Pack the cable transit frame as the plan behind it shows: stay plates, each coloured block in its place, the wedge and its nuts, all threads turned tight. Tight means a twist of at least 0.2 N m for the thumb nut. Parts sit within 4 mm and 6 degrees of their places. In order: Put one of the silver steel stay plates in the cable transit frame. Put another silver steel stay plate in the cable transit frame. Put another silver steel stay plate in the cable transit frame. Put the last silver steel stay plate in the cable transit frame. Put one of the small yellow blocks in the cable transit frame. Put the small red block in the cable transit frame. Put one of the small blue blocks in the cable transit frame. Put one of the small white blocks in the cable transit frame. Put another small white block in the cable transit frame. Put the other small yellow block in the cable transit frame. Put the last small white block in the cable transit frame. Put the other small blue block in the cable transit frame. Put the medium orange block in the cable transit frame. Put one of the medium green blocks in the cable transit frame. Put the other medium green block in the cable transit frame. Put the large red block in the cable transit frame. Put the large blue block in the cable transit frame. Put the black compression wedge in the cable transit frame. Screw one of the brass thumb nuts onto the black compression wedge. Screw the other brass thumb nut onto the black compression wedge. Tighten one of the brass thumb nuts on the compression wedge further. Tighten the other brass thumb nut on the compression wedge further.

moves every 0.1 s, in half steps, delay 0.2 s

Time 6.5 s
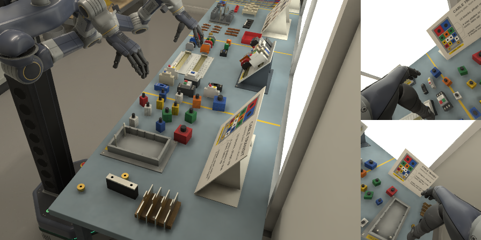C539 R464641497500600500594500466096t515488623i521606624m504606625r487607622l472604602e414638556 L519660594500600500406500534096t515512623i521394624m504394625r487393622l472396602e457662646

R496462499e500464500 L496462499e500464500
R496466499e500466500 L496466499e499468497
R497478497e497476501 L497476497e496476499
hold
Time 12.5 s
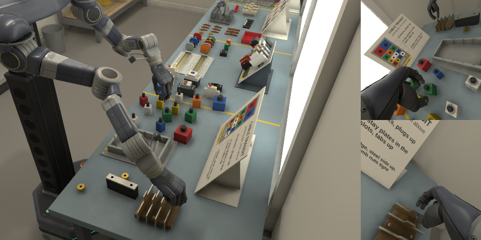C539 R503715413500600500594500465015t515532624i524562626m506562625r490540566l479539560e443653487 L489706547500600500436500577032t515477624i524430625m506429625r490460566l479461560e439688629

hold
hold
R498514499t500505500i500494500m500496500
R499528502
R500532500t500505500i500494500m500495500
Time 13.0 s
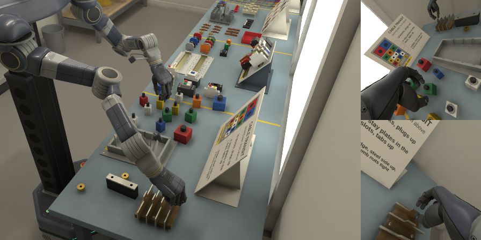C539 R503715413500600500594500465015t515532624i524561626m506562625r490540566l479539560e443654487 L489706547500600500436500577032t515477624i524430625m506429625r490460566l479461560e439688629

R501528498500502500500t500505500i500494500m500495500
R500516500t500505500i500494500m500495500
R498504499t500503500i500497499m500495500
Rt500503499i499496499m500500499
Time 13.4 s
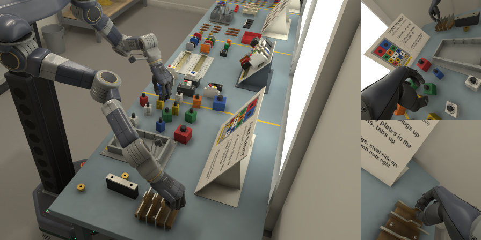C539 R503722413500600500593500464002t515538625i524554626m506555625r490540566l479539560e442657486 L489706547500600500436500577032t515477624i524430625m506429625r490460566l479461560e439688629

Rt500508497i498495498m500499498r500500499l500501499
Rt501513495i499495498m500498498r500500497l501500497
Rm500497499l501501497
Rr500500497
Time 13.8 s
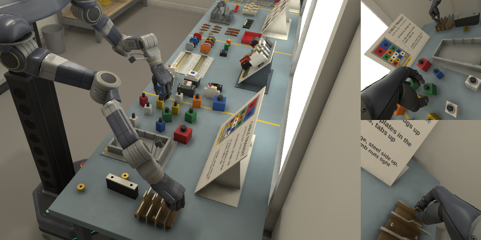C539 R503722413500600500593500464000t515537625i524551626m506554624r490540566l478539559e442657486 L489706548500600500436500577032t515477624i524430625m506429625r490460566l479461560e439688629

Rt501512496r500500497l501501497
hold
Rr500500497l500500498e489524496
Rr500501497l500500498e479544492
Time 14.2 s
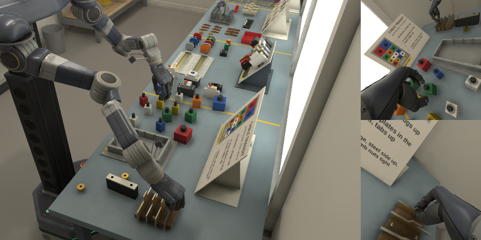C539 R503722413500600500593500464000t515537625i524551626m506553624r490540561l479540555e442657486 L489706547500600500436500577032t515477624i524430625m506429625r490460566l479461560e439688629

Re478546490
Rr500501497l500501498e477540487
Re476538485
Re476536483
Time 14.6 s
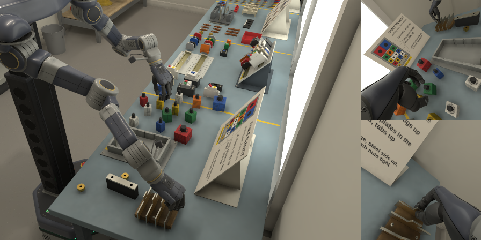C539 R503722413500600500593500464000t515537625i524551626m506553624r490541558l479540553e437666485 L489706547500600500436500577032t515477624i524430625m506429625r490460566l479461560e439688629

Ri499497498r500501499l500501499e475534480
Re474530478
Re475526476
Rr499501499e475524476
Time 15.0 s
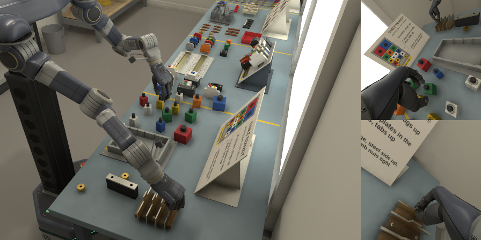C539 R503722413500600500593500464000t515537625i524551626m506553624r490542556l478542551e432674481 L489706547500600500436500577032t515477624i524430625m506429625r490460566l479461560e439688629

Re475522474
Re474520471 L497498501
Re476516472
hold
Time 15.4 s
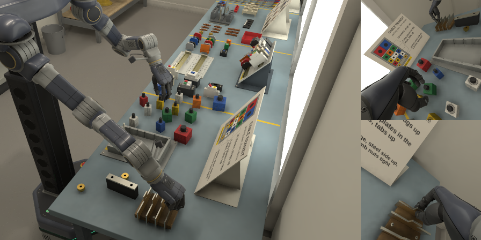C539 R503722413500600500593500464000t515537625i524551626m506553624r490542556l478542551e426679476 L489706547500600500436500577032t515477624i524430625m506429625r490460566l479461560e439688629

hold
R497494501
R497476501
R498452499
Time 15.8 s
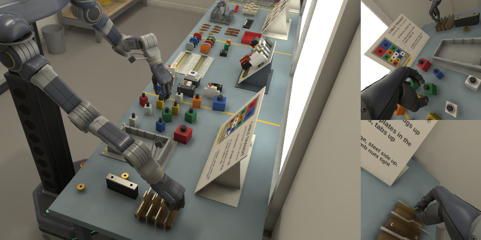C539 R503722413500600500593500464000t515537625i524551626m506553624r489542556l478542551e424680474 L489706548500600500436500577032t515477624i524430625m506429625r490460566l479461560e439688629

R498422499
R495406509
R479420535t503512496i499499499m499495497r500501500
R465450562498500499500
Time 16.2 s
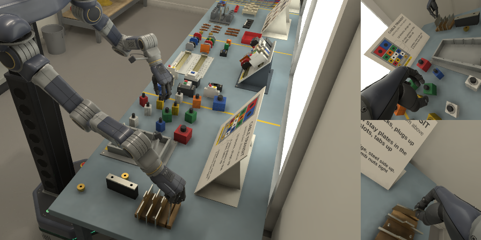C539 R503708413500600500593500464000t514537625i524550625m506554625r489542556l478542551e427678474 L489706547500600500436500577032t515477624i524430625m506429625r490460566l479461560e439688629

R453478581
R449492588497500501500
R448500590496500501500
R448502590
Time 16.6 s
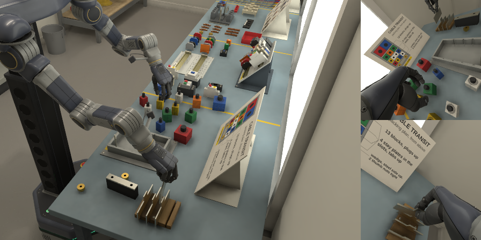C539 R494701429501600498593499464000t514537625i523550626m506553624r490543556l478542551e420687485 L489706548500600500436500577032t515477624i524430625m506429625r490460566l479461560e439688629

R446502589498500499500
R446502589498500499500
R447502591497500501500
R448500590497500501500
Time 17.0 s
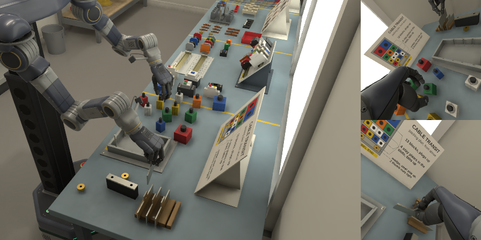C539 R483702449502600495593497464000t514537625i523550626m506553624r490543556l478542551e407697495 L489706548500600500436500577032t515477624i524430625m506429625r490460566l479461560e439688629

R448500590497498501500
R448502590497498501500
R448502590498500499500
R448504585498500499500
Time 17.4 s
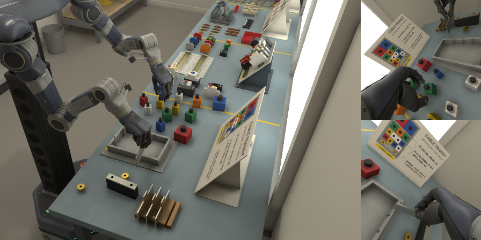C539 R472702468502600492594496465000t514537625i523550626m506553624r490543556l478542551e391702499 L489706548500600500436500577032t515477624i524430625m506429625r490460566l479461560e439688629

R452508580498500499500
R456512573
R461516567499500502500
R465518560
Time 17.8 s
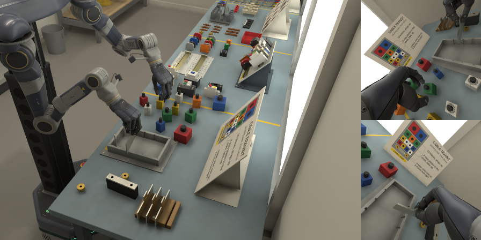C539 R462704486503600491593494465000t514537625i523550626m506553624r490543556l478542551e377705497 L489706548500600500436500577032t515477624i524430625m506429625r490460566l479461560e439688629

R471518551
R474516542
R479516533
R482514525
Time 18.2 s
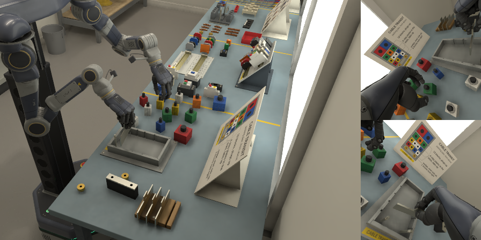C539 R455708499502600490593495465000t514537625i523550626m506553624r490543556l478542551e370705494 L489706548500600500436500577032t515477624i524430625m506429625r490460566l479461560e439688629

R487512519
R491510512
hold
hold
